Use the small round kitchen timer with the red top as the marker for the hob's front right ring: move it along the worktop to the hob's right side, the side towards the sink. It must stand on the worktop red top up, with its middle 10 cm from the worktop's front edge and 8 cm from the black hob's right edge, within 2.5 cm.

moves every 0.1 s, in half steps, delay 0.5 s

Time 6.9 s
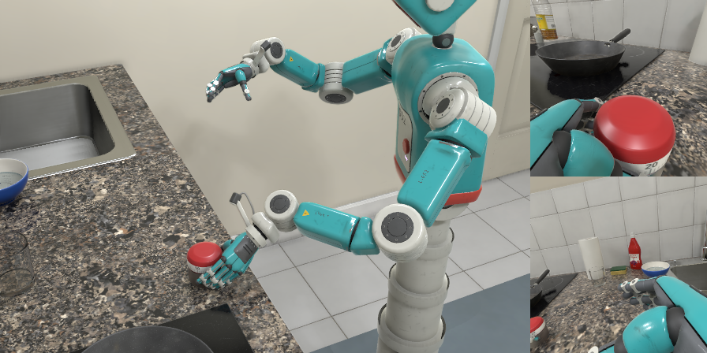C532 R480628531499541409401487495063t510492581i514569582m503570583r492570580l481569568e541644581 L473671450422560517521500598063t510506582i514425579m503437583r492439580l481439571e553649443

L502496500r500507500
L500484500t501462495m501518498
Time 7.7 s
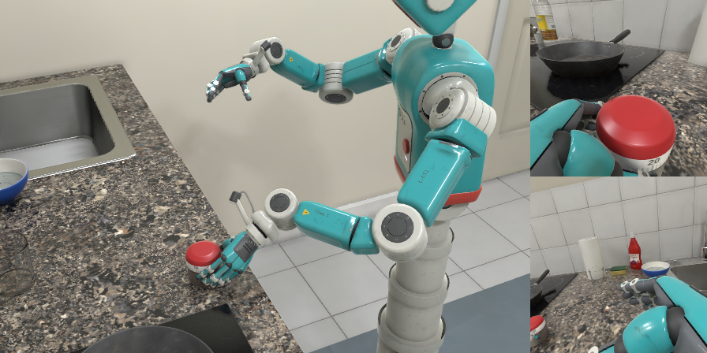C532 R480628531499541409401487495063t510492581i514569582m503570583r492570580l481569568e541644581 L472669450422560517521500598056t511503582i514436583m502438583r491440580l482443572e552648442

L494514496i499518500
L489526491
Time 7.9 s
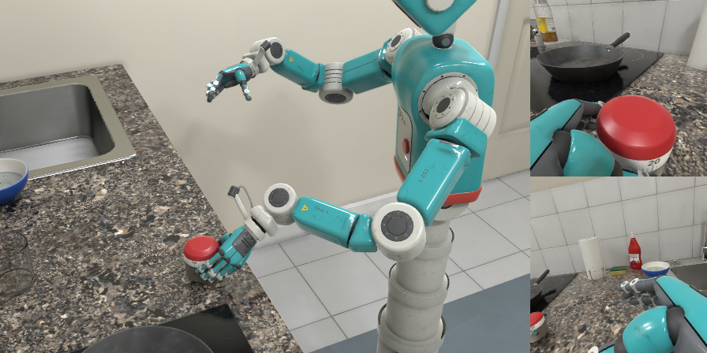C532 R480628531499541409401487495063t510492581i514569582m503570583r492570580l481569568e541644581 L471666450422560517521500598056t510503582i514436583m503438583r492440580l482443572e551647442

L493528492
L498522496
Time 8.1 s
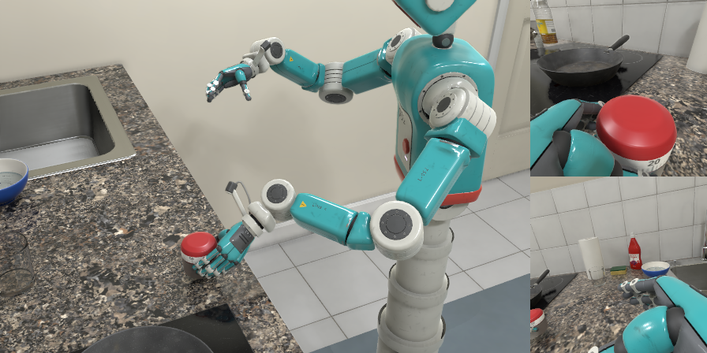C532 R480628531499541409401487495063t510492581i514569582m503570583r492570580l481569568e541644581 L471665450422560517521500598056t510503582i514437583m503438583r492440580l482443572e551647442

L502516500
L502512500
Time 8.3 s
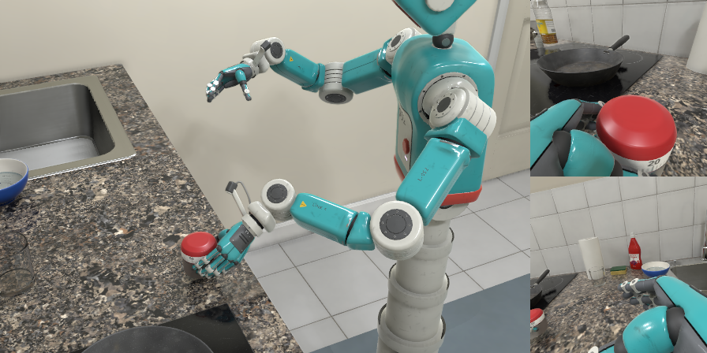C532 R480628531499541409401487495063t510492581i514569582m503570583r492570580l481569568e541644581 L471666450422560517521500598056t510503582i514437583m503438583r492440580l482443572e551647442

hold
hold
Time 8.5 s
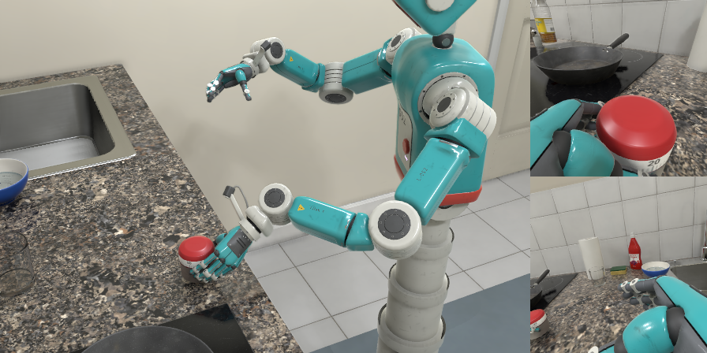C532 R480628531499541409401487495063t510492581i514569582m503570583r492570580l481569568e541644581 L469669449422560517521500598056t510503582i513437583m503438583r492440580l482443572e550648444

Lt500461495i499517501
hold
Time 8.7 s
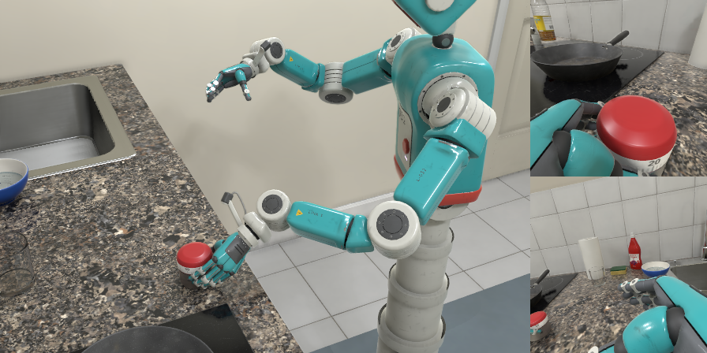C532 R480628531499541409401487495063t510492581i514569582m503570583r492570580l481569568e541644581 L469671449422560517521500598056t510503582i513437583m503438583r492440580l482443572e550648444

hold
L502504500t499480501i500509501m500509500r500503500
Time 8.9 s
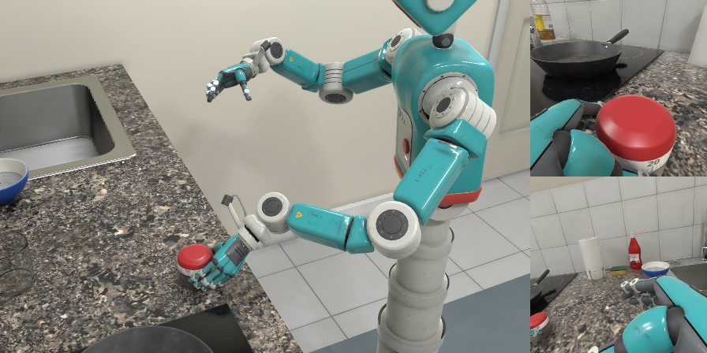C532 R480628531499541409401487495063t510492581i514569582m503570583r492570580l481569568e541644581 L469672449422560517521500598056t510503582i514437583m503438583r492440580l482443572e551649444

Lt501500500i500500499m500501500r499500500
Lt500502500i500498500m500498500r500498500l500498500
Lt500503499i500496499m500496500r500495500l500497500
Lt499507497i500491497m500487497r500486497l500489495
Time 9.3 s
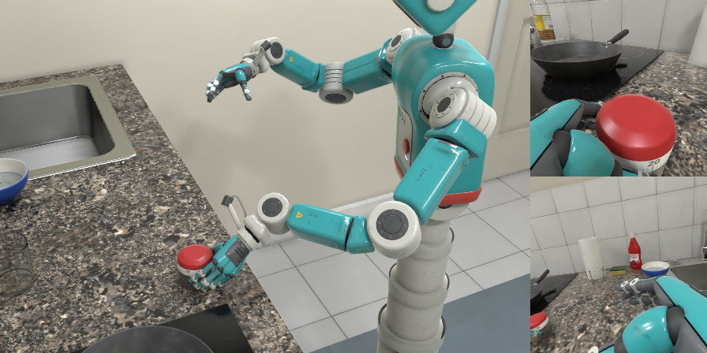C532 R480628531499541409401487495063t510492581i514569582m503570583r492570580l481569568e541644581 L469672449422560516521500598056t511503582i514436583m503437583r492440580l482443572e550649444

Lt498513493i500488494m500486495r500486496l500485491
Lt499509495i500491495r500488496
Lt500504497l499491494
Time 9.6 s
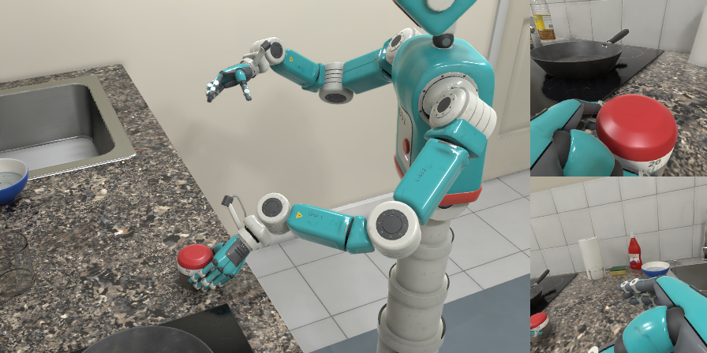C532 R480628531499541409401487495063t510492581i514569582m503570583r492570580l481569568e541644581 L469672449422560516521500598060t512506582i514435583m503436583r492439580l482443572e550649444

hold
Lt501499501
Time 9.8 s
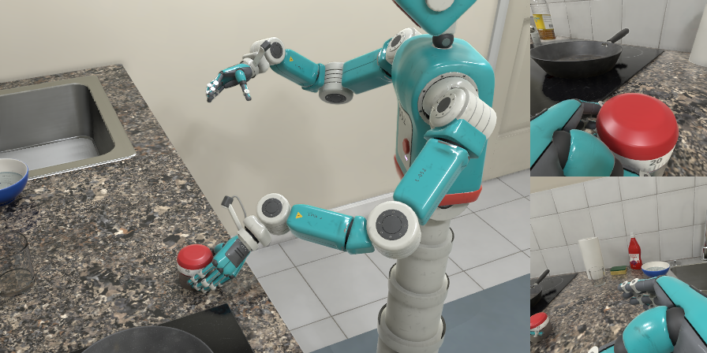C532 R480628531499541409401487495063t510492581i514569582m503570583r492570580l481569568e541644581 L469672449422560517521500598063t511508581i514432582m503432583r492433580l482439571e550649444

L508494499l500497498
L520484497t499500500
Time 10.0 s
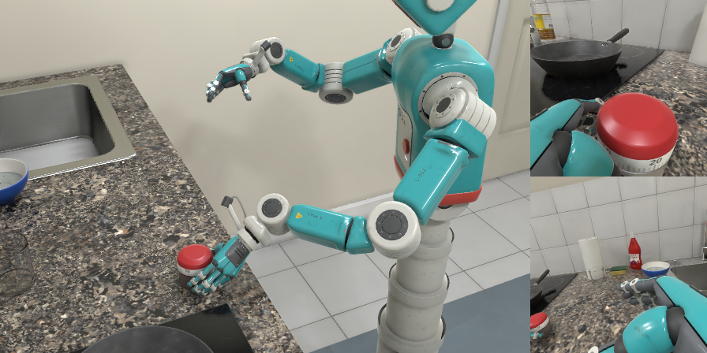C532 R480628531499541409401487495063t510492581i514569582m503570583r492570580l481569568e541644581 L469672449422560517521500598063t510516577i514424578m503423579r492424577l483430567e550649444

L530468494l499497498e516484469
L535448492
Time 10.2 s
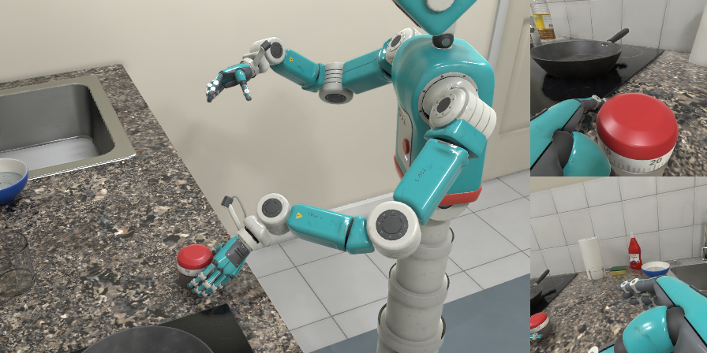C532 R480628531499541409401487495063t510492581i514569582m503570583r492570580l481569568e541644581 L469672449422560517521500598063t510516576i514423577m503421578r492422576l482427565e550649444

L533430492
L528420496
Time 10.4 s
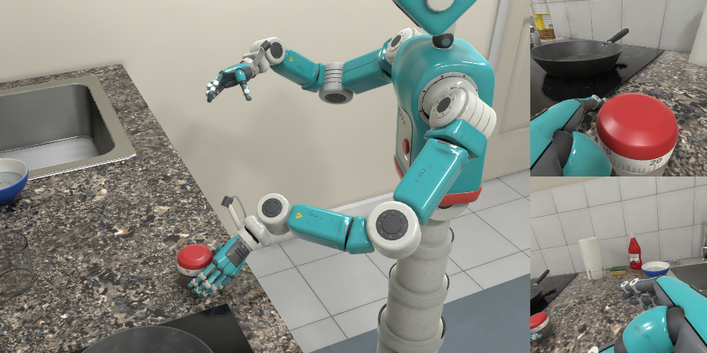C532 R480628531499541409401487495063t510492581i514569582m503570583r492570580l481569568e541644581 L469671449422560517521500598063t511516577i514423577m503421578r492422576l482426564e551649444

L520422497
L514434497
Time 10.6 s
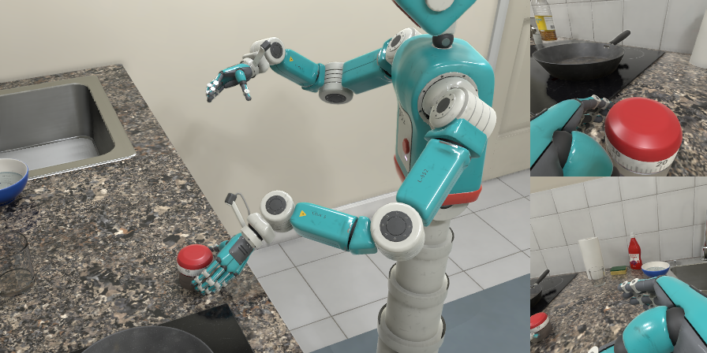C532 R480628531499541409401487495063t510492581i514569582m503570583r492570580l481569568e541644581 L472668448422560517521500598063t510516577i514423577m503421578r492422576l482425563e553647441

L510456499
L506480500
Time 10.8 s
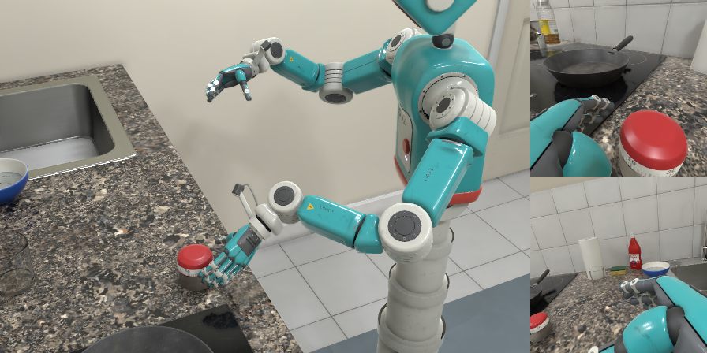C532 R480628531499541409401487495063t510492581i514569582m503570583r492570580l481569568e541644581 L476661447422560517521500598063t510516577i514423577m503421578r492422576l481424562e555645437

hold
L502500500
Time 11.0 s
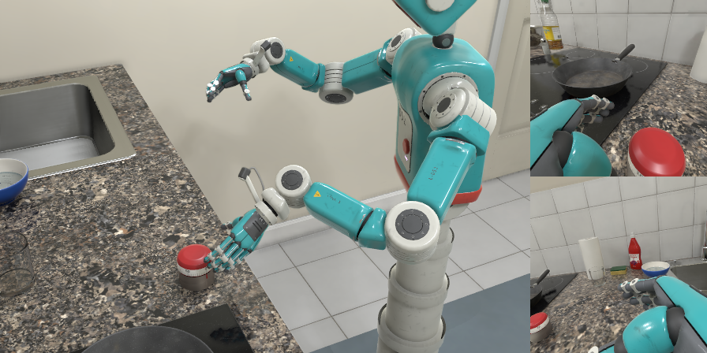C532 R480628531499541409401487495063t510492581i514569582m503570583r492570580l481569568e541644581 L478652447422560517521500598063t510516577i514423577m503421578r492422576l481424562e555642435

hold
hold
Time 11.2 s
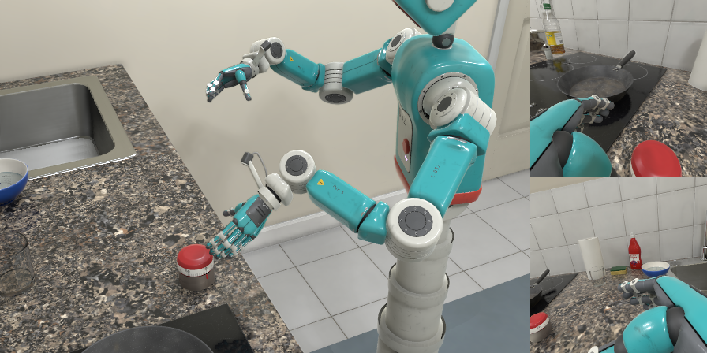C532 R480628531499541409401487495063t510492581i514569582m503570583r492570580l481569568e541644581 L479647447422560517521500598063t510516577i514423577m503421578r492422576l481424562e555640434

hold
hold
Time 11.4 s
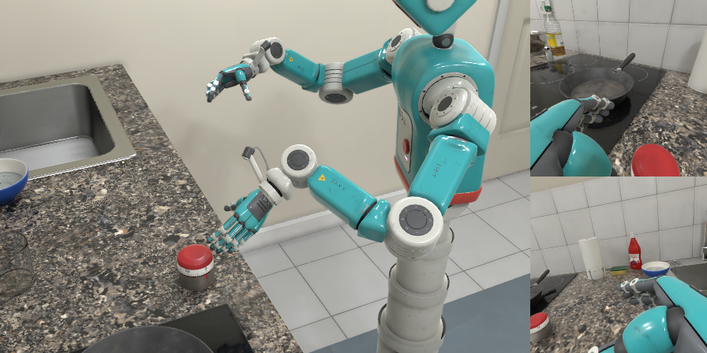C532 R480628531499541409401487495063t510492581i514569582m503570583r492570580l481569568e541644581 L479646447422560517521500598063t510516577i514423577m503421578r492422576l481424562e554640434

hold
hold
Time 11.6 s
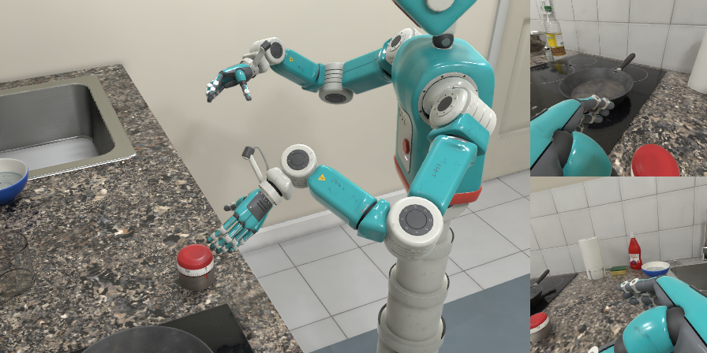C532 R480628531499541409401487495063t510492581i514569582m503570583r492570580l481569568e541644581 L479646447422560517521500598063t510516577i514423577m503421578r492422576l481424562e554640434

hold
hold
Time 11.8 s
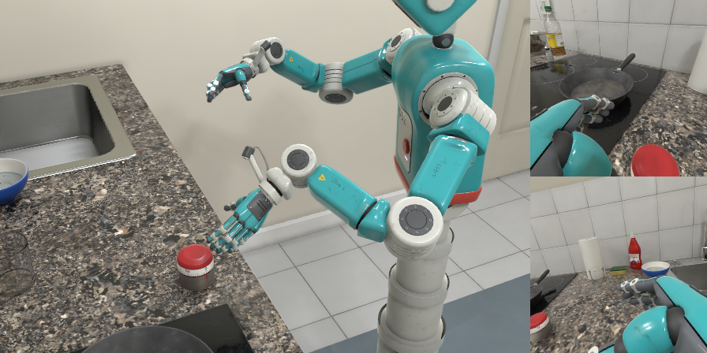C532 R480628531499541409401487495063t510492581i514569582m503570583r492570580l481569568e541644581 L479646447422560517521500598063t510516577i514423577m503421578r492422576l481424562e554640434

hold
hold
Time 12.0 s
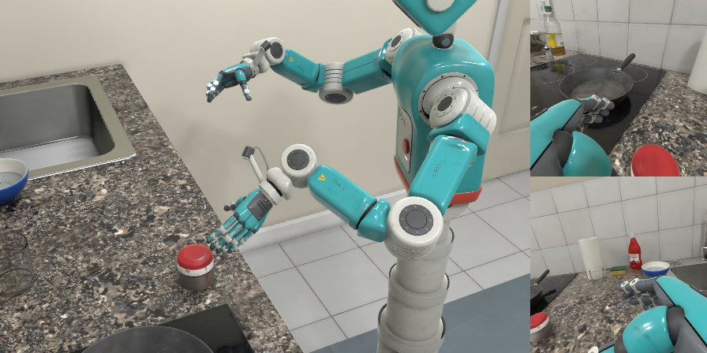C532 R480628531499541409401487495063t510492581i514569582m503570583r492570580l481569568e541644581 L479646447422560517521500598063t510516577i514423577m503421578r492422576l481424562e554640434

done
